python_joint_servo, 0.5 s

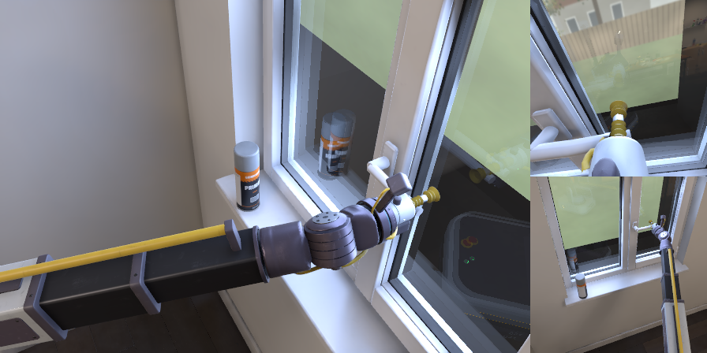R joints 68 102 129 145 65 -26 -62, 462 -821 453, 71 -71 1, -71 -71 0, 40. Torso joints 674. Camera -152 -732 1010, 70 21 -68, 29 -96 0
arm.servo_j([1.188, 1.781, 0.129, 0.145, 1.127, -0.448, -1.081])
arm.gripper.move(0.040)
torso.move(0.674)

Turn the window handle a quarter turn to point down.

arm.servo_j([1.156, 1.697, 0.123, 0.139, 1.256, -0.390, -1.233])
